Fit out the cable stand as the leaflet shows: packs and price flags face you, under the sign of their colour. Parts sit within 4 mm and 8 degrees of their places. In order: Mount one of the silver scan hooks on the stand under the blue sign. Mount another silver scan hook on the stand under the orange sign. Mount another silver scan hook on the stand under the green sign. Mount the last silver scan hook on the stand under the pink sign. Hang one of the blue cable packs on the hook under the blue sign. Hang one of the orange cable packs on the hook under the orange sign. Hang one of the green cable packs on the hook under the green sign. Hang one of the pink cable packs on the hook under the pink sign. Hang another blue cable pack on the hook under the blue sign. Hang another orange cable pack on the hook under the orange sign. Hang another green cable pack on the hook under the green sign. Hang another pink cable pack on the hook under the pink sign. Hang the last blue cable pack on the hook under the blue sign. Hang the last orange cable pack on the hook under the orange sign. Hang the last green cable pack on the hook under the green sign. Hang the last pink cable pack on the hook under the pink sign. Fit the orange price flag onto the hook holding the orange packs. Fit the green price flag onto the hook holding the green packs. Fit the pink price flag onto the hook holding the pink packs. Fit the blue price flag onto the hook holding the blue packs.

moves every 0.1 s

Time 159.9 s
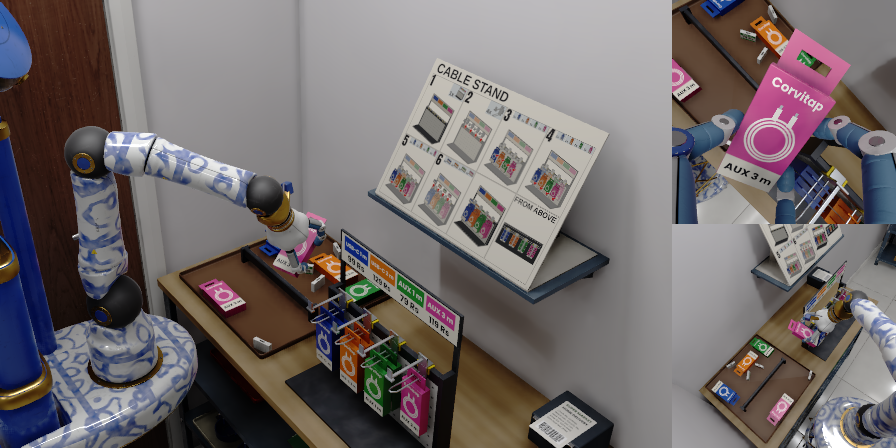C532 R483747613527581553584507446064t500452647i530519646m470519646e389676590

R493478443514500489500
R498483440513501489500
R503488439513502489500
R507491439513504488500
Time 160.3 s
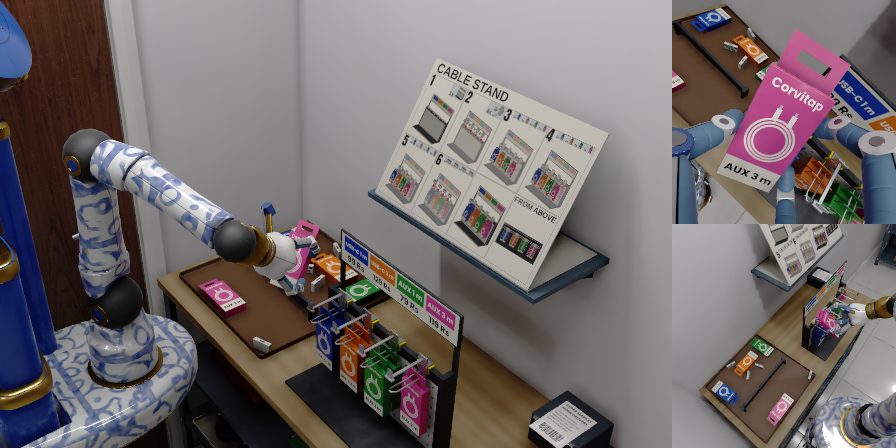C532 R483739588542562566583504445064t500452647i530519646m470519646e389676587

R510497439512505488500
R513505440511505488500
R517513443511506489500
R518521446511507489500
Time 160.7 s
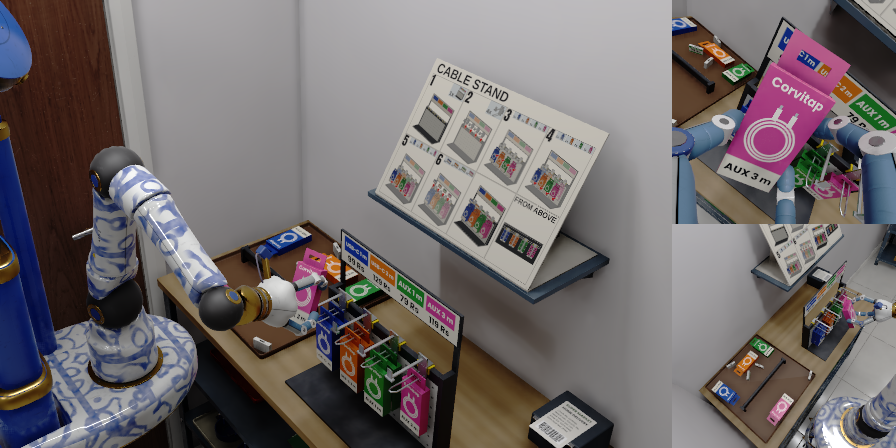C532 R490742562557542571578500438064t500452647i530519646m470519646e404678575

R519528450511507490500e538520455
R520534454510506490500
R521539458509507491500
R523543463508507492500
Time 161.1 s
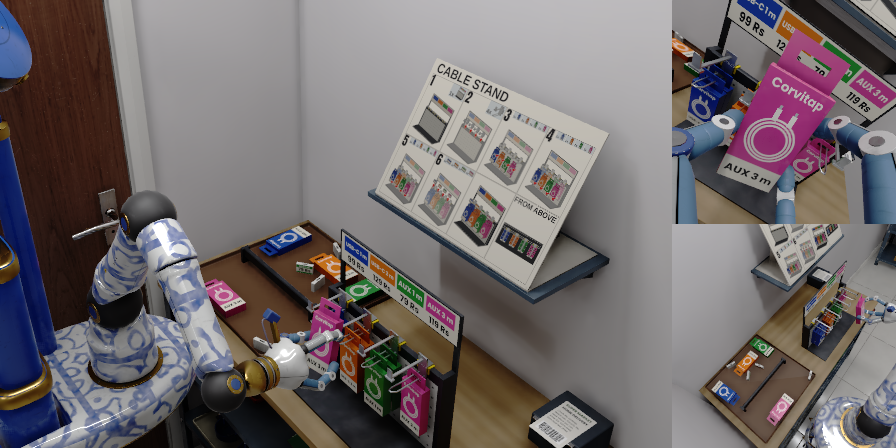C532 R499757543568523570572499430064t500452647i530519646m470519646e420689555

R524545467508507492500
R526547471508508492500
R529548476507508493500
R532549481507507494500
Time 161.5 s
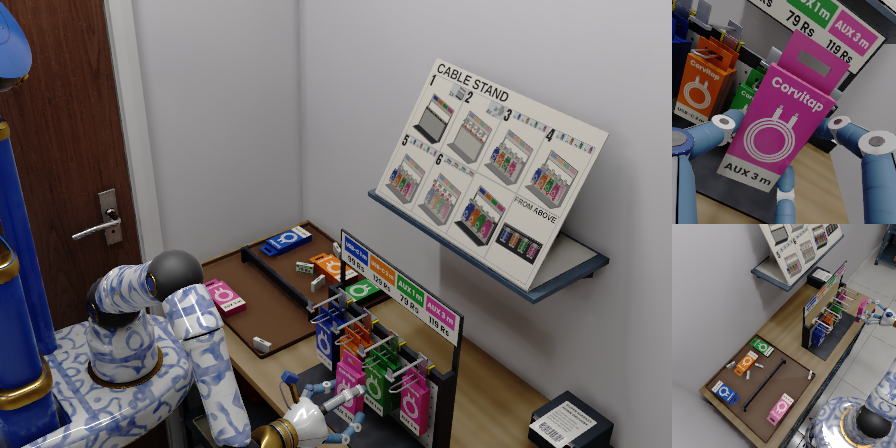C532 R511777530576507564565500424064t500452647i530519646m470519646e432708538

R534545488506507494500
R533538494505506494500
R524526498504504496500
R511512500
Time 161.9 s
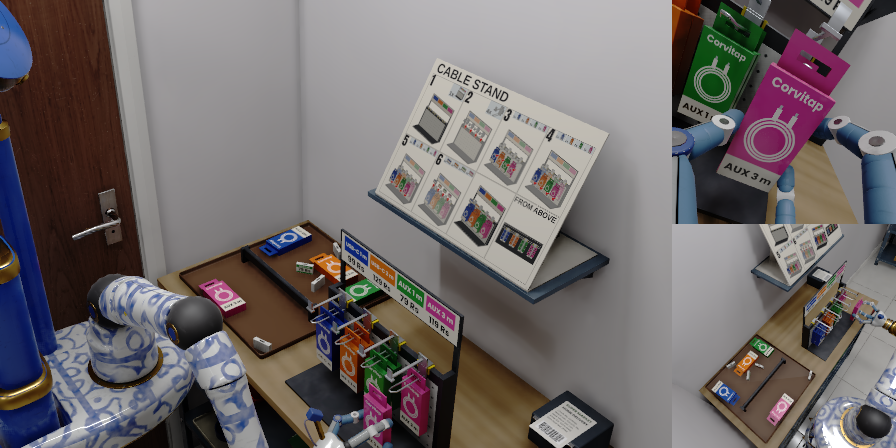C532 R522791527580497560560501420064t500452647i530519646m470519646e440727530

hold
hold
R501500500
hold
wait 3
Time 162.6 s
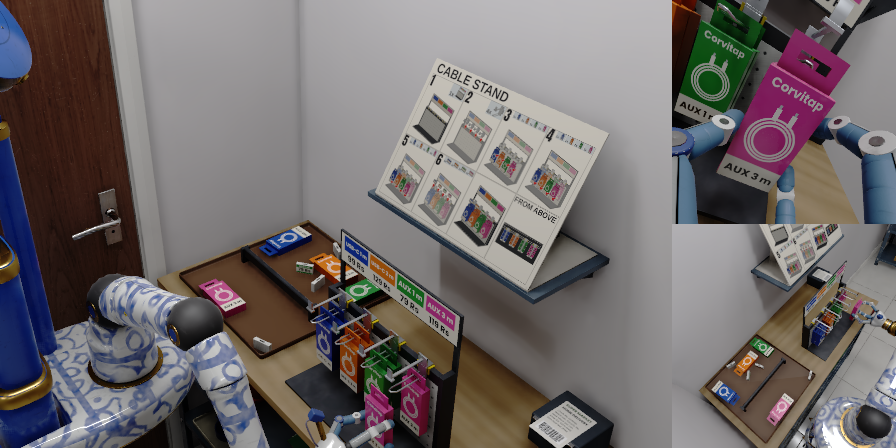C532 R523791528581497559559501419064t500452647i530519646m470519646e440728530

R499499501
hold
hold
hold
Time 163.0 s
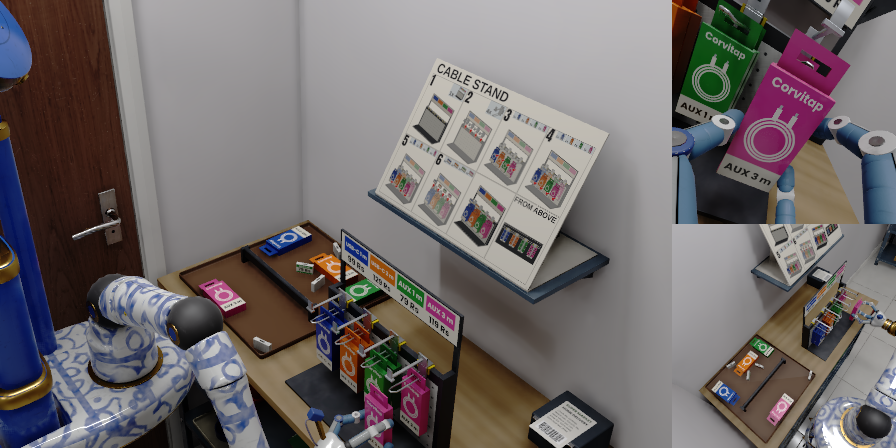C532 R522791528581498559559501419064t500452647i530519646m470519646e440728530

R505500503
R510500506
R511501507500501500500
R508500506
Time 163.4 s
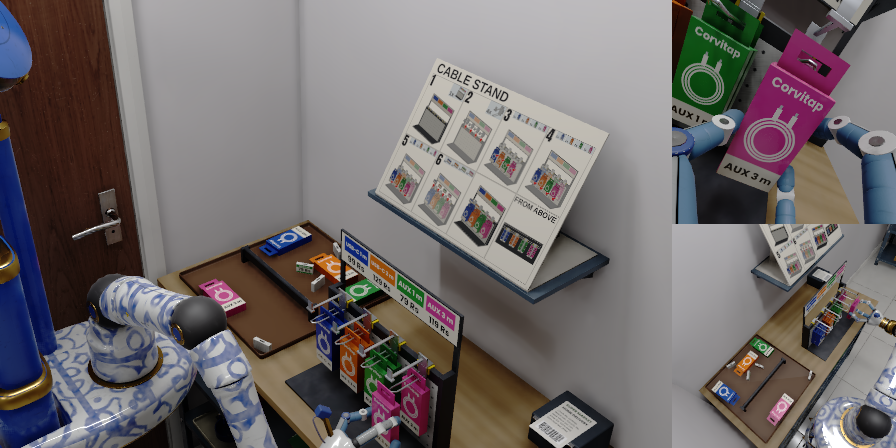C532 R526791530581497559559501419064t500452647i530519646m470519646e442728531

R507499505
R508500505
R511501508
R514501511
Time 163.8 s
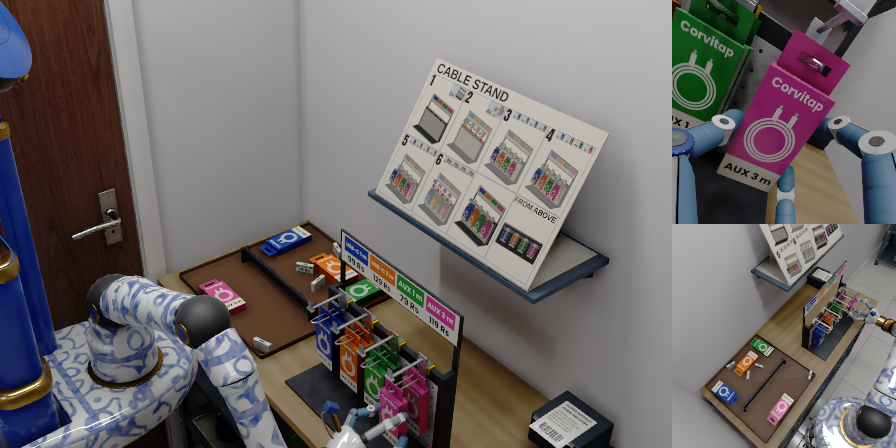C532 R530791533581497559559501419064t500452647i530519646m470519646e443729532

R515501512
R514500510
R510500507
R505501504
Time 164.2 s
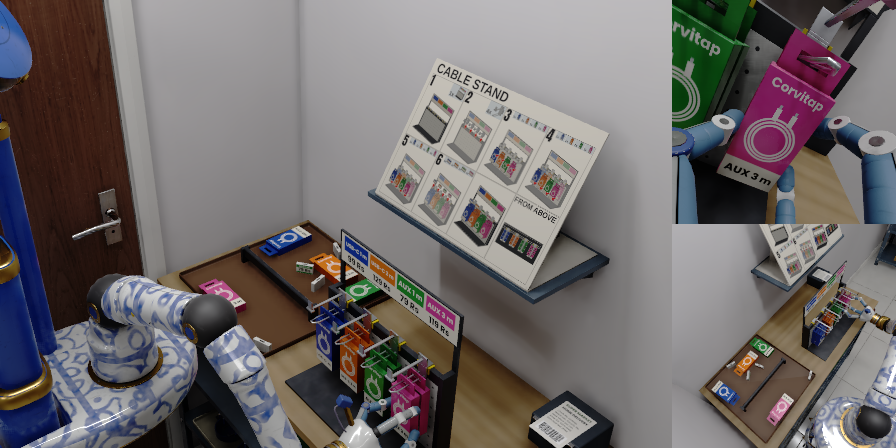C532 R536792537581498559559501419064t500452647i530519646m470519646e446730534

R502501502
hold
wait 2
Rt500508499i500496500m500496500
R500500500500499500500t500501500i499500500m501500500
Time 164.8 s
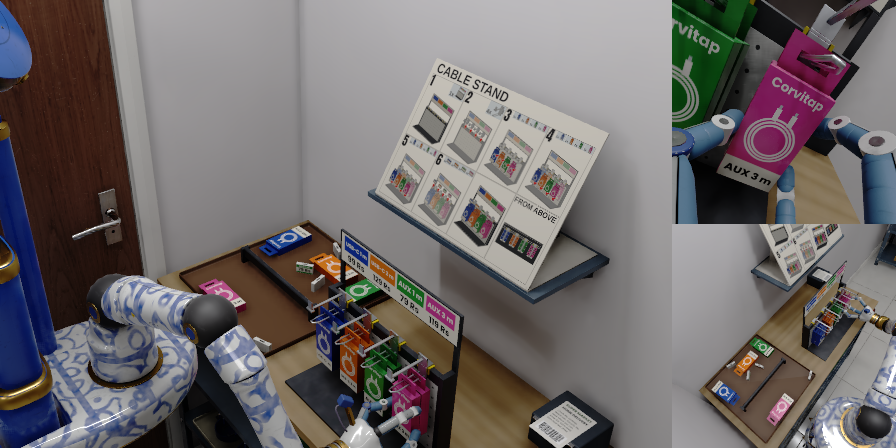C532 R536792537581498559559501419064t500451647i529520646m470520646e446730535

Rt500499500i501500500m499500500
Rt500499500i502500500m498500500
Rt500498500i503500500m497500500
Rt500498500i504501500m496501500
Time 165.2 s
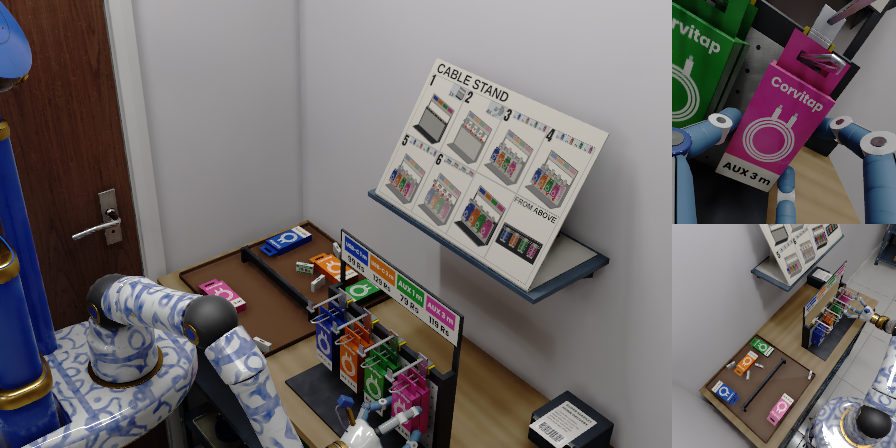C532 R536792537581498559559501419069t500448647i531521646m468521646e446730534

Rt500494500i513505500m488505500
Rt500494500i514506500m488505500
Rt500497499i511504500
Rt500501500i505502500
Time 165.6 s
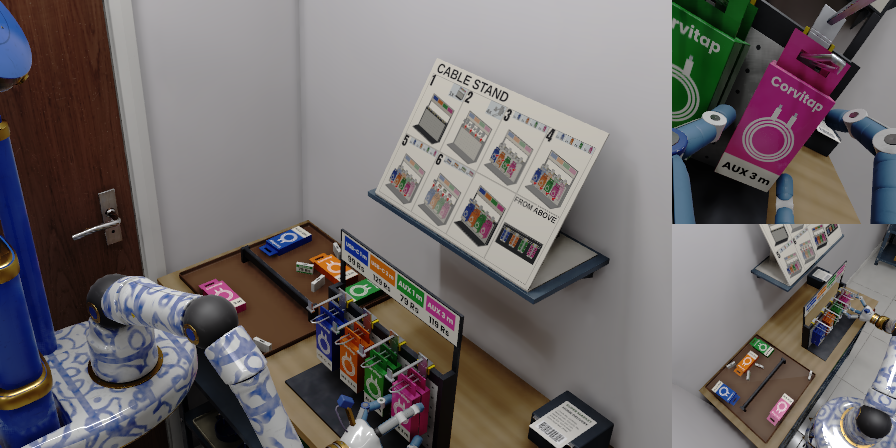C532 R536792537581498559559501419089t500443646i544526646m457525646e446730534

R492500494t500504500i501500500
R479500485t500502500i502501500m497501500
R468502493498497500500t500501500i503501500
R460506513494493500500
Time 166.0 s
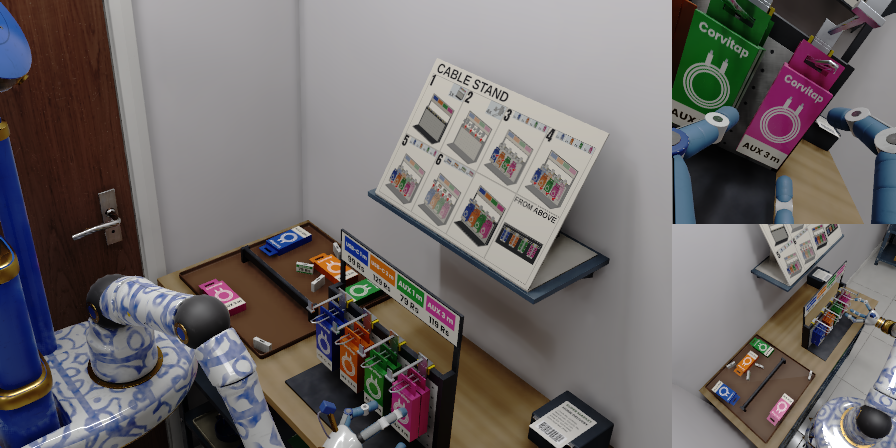C532 R525793535579499561561499421091t500446647i546526646m455526646e443728532

R458508530490489499500
R459508540489487498500
R460508546489486498500
R461507547488485498500e502480518
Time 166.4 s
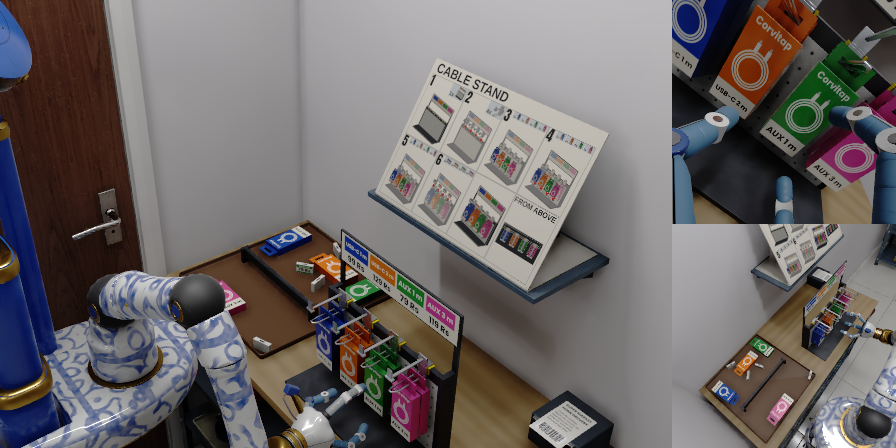C532 R507796553567508573574485434092t500446647i547527646m454527646e441720536

R461506547488484498500e503481520
R462505548489484498500
R463504548489484498500
R464503549489483497500
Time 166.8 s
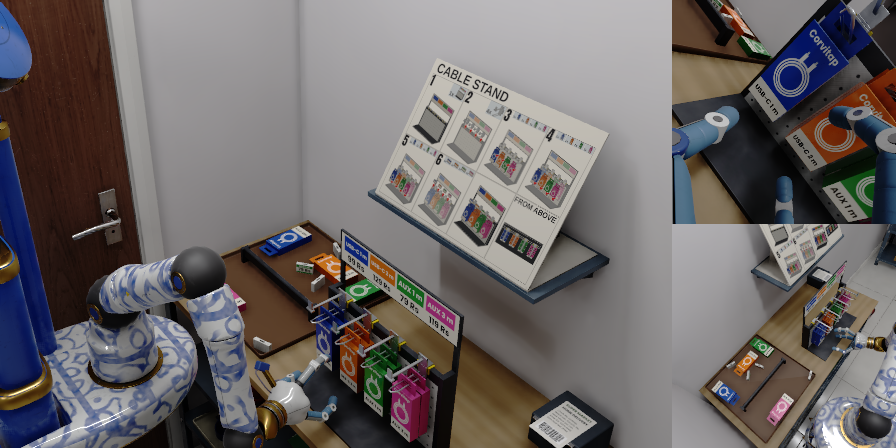C532 R490799574551519584585472455092t500446647i547527646m454527646e441711544

R464501550489482496500
R465500551489482496500
R468499552489481496500
R470498553488480495500
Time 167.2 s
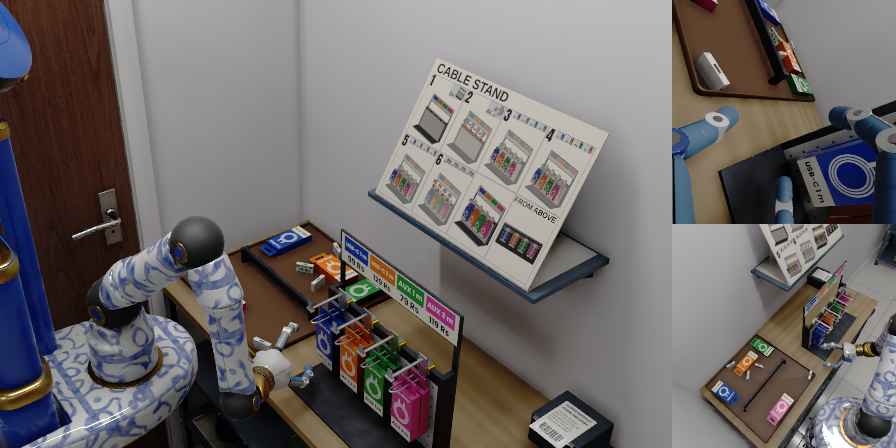C532 R475799596530531590591461484092t500446647i547527646m454527646e440702555

R473497555488479494500
R475496556488478493500
R478494558488477493500
R481493559489476492500
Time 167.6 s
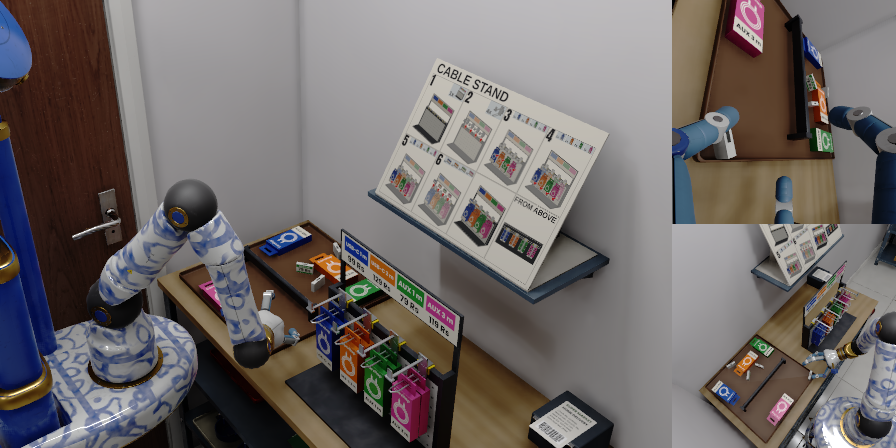C532 R463797621504546589585452521092t500446647i547527646m454527646e436693571

R485493560489475491500
R488492562489474490500
R492492563489473488500
R497492563489473487500
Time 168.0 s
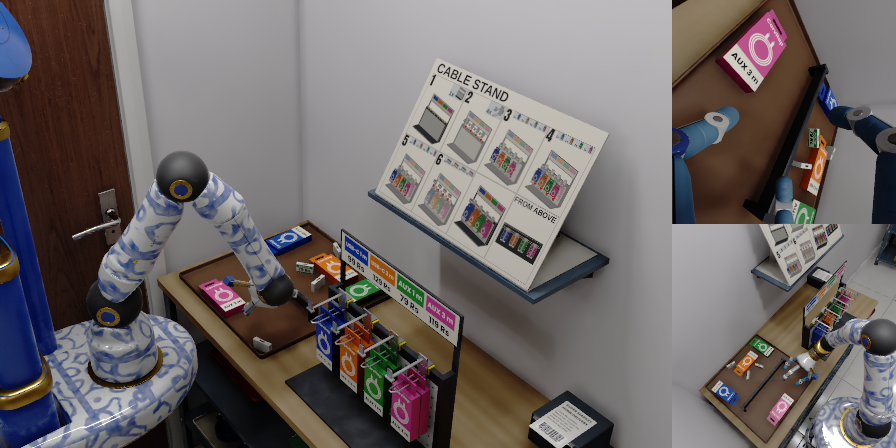C532 R458795648479561576559446560092t500446647i547527646m454527646e430687587

R501493563490474487500
R503494564491474487500
R505496564491474486500
R507497564491474484500
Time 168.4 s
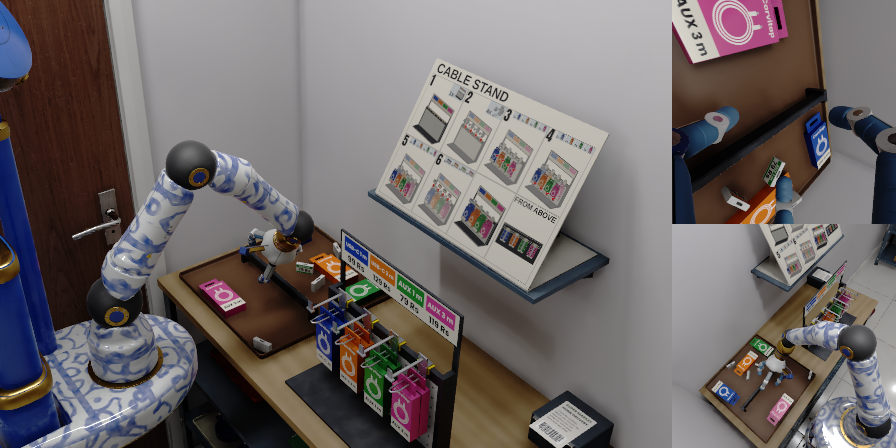C532 R459793675466577554518449584092t500446647i547527646m454527646e431689603

R508499563490475483500
R508502563490475483500
R508505562490476482500
R509508560489477480500
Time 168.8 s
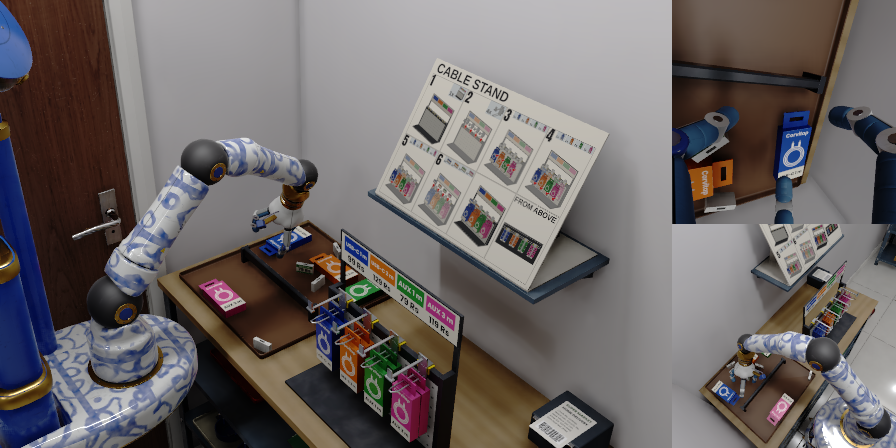C532 R462795702471592528472464589092t500446647i547527646m454527646e434699624

R508511558488478480500
R507514556487479480500
R506516548488482481500
R505517538489486483500
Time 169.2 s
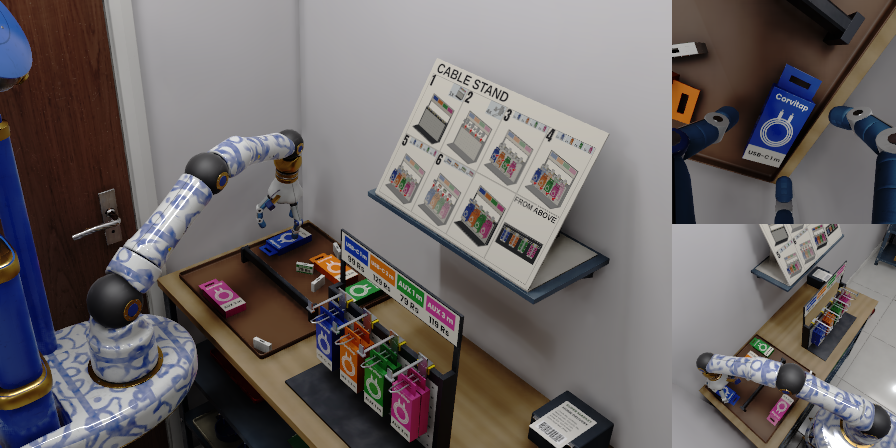C532 R465801724493600505439492579092t500446647i547527646m454527646e430720649

R504513523493492489500
R502508509497497495500
hold
hold
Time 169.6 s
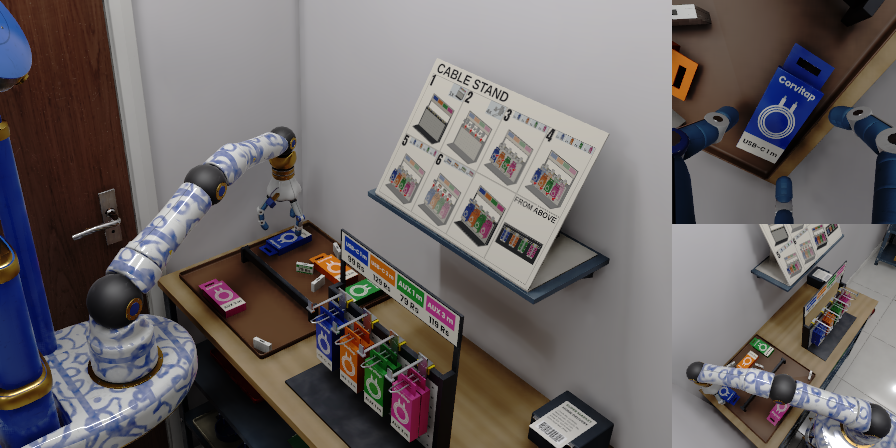C532 R466804728500600500435500576092t500446647i547527646m454527646e428732657

hold
hold
hold
R501500498
hold
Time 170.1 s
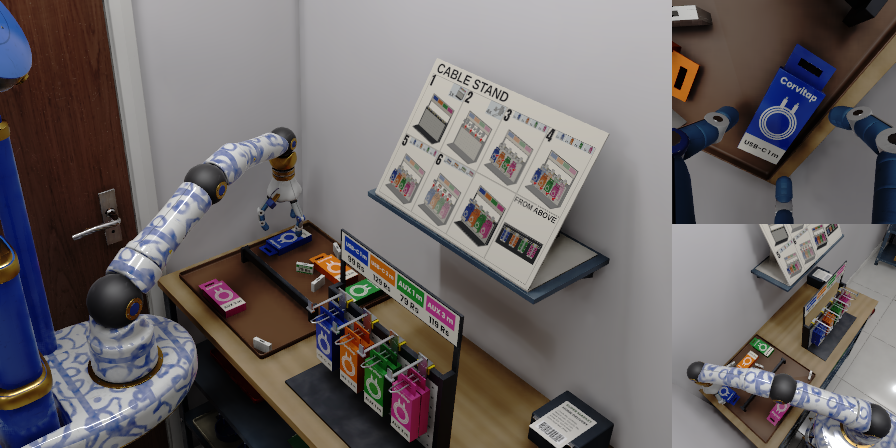C532 R467804728500600500435500576092t500446647i547527646m454527646e428731657

hold
R501500500
hold
R500502501
